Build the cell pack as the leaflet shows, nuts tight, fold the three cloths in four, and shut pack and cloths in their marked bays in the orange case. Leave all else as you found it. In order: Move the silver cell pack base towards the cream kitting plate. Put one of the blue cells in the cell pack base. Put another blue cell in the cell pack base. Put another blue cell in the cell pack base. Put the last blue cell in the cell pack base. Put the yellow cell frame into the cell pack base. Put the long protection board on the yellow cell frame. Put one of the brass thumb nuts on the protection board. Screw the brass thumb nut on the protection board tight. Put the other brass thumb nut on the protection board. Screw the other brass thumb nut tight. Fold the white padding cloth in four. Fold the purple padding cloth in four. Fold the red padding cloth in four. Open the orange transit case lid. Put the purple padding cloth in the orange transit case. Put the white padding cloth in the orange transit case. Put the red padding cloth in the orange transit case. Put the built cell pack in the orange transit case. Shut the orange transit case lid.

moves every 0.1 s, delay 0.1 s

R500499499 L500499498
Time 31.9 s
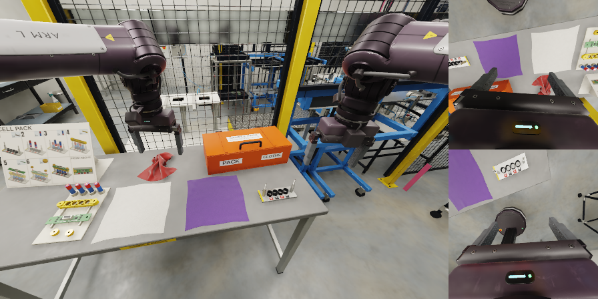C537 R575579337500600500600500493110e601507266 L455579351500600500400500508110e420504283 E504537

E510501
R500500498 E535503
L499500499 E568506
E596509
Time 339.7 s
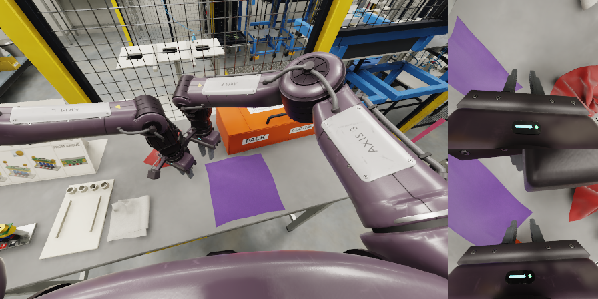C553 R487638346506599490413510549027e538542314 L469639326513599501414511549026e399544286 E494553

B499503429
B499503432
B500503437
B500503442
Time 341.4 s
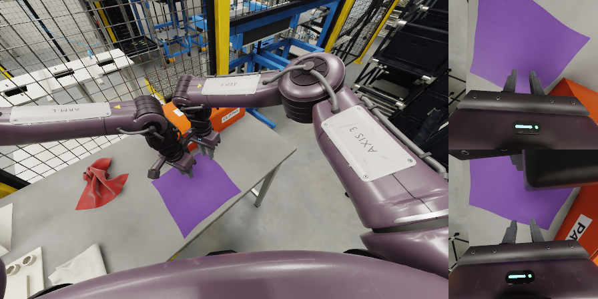C553 R487638346506599490413510549027e540542313 L469639326514599501414511549026e401544289 E494553

R501500500501503501513 L493500497500502501518
R500501501502505501500 L486501497500504502500
R500502504502506501524 L481502496500506503536
R499503506503508501500 L475503495500508504500
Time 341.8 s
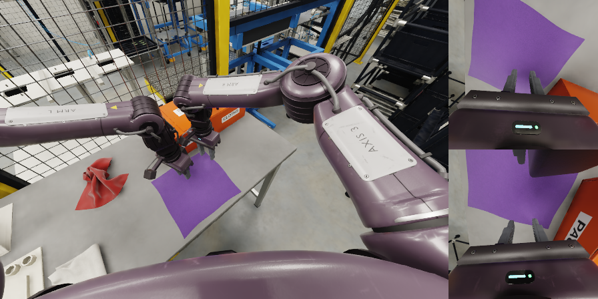C553 R486639347505600491416509554047e541543313 L464639325511599500416509553028e398543287 E494553

R499503506503510501515 L471504494501509505540
R499503506503510501500 L470505494501509505529
R499503507503510502514 L472505495500509505524e493497493
R499504507503509502500 L475507495500508504500e496497495
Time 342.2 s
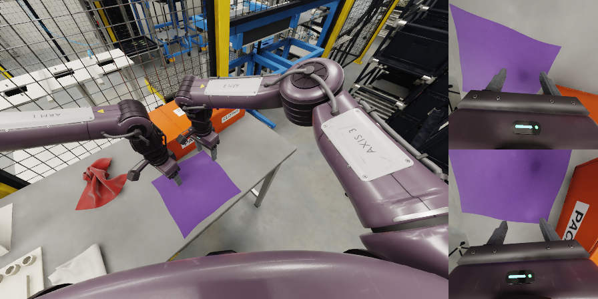C553 R485641350503600495425505566076e542546314 L451642323505600500423503564085e394542282 E494553

R500505507503509501507 L479509496500507503500
R499508505503507501500 L484512497500506502500
R498511505502505501500 L488515498499505501500
R498514505501503500500 L492516497499504500500
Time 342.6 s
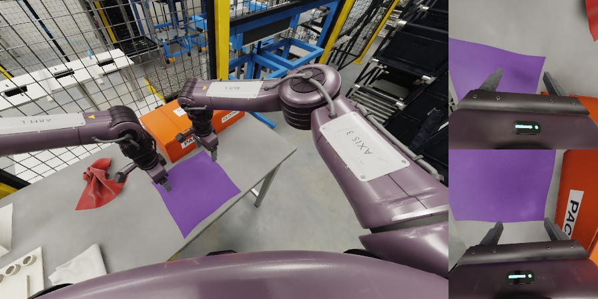C553 R485643353501600499432501574089e542548314 L443646322501600500430501571088e392543280 E494553

R498516505500501499500 L494514498500504499500
R498515504 L495510499
R499513502499500500500 L496507498500502500500
R500509501 L499504498
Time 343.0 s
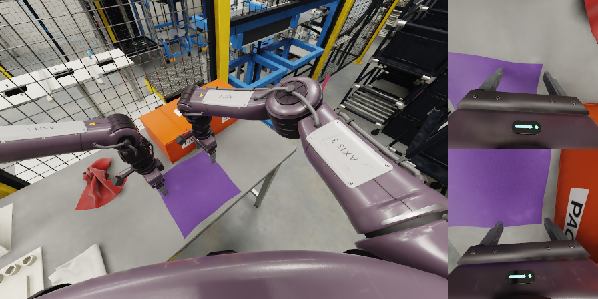C553 R483650356501600499434502575089e536553312 L440652322502600499434502575088e391546280 E494553

R500505500500500500500
hold
hold
hold
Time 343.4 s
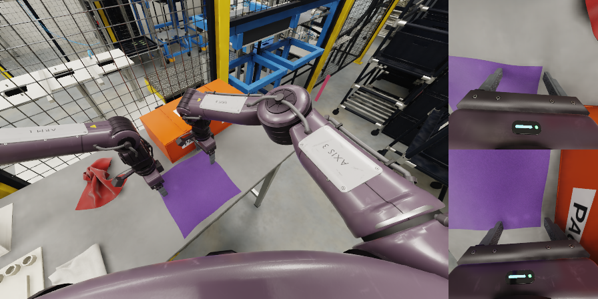C553 R483653357501600498435502576089e534556311 L439654322502600499435502576088e391546280 E494553

hold
R502502498 L501502499
R502505498 L501504499
R503506497 L502505498
R503504497 L502505497
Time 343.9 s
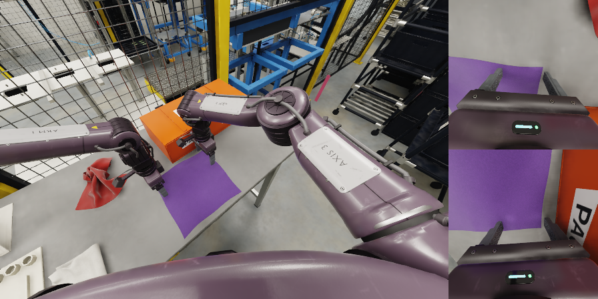C553 R483655357501600498435502576089e533556311 L439655322502600499435502576088e391547280 E494553

R504501496 L503502496
R505498494 L505499495500500500503
R505496494 L505497495
R505495495 L504495495
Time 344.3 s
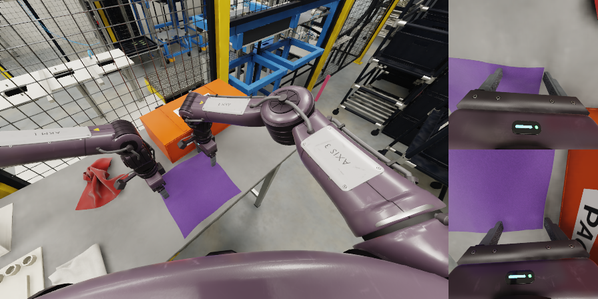C553 R484655355501600498435502576089e536556312 L440656320501600499435502576088e391548280 E494553

R505495495 L504494495
R505496495 L504496495
R505498494 L505498495
R505500495 L505500495
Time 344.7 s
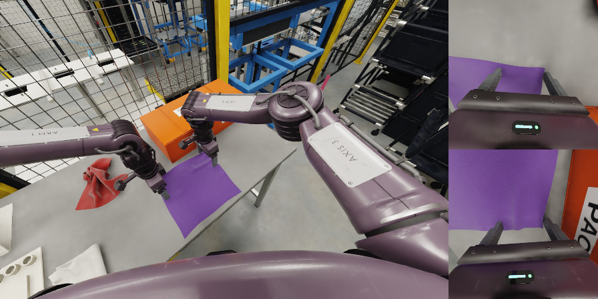C553 R485654354501600498435502576089e539555313 L442654319501600499435502576091e391547280 E494553

R504500497
hold
hold
R499499501501500500488 L499499501500500500486
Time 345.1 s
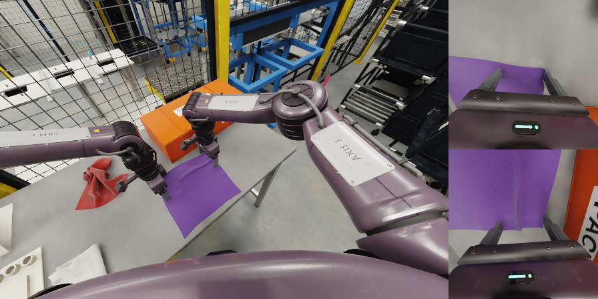C553 R486654353501600498435502576089e541555314 L443654318501600499435502576091e391547280 E494553

R498499503502500501475 L497499504500500501472
R497500504502500502500 L496500505501500501500
R497500504501500502461 L496500504501500501460
R496500504501500502500 L496500504501500501461
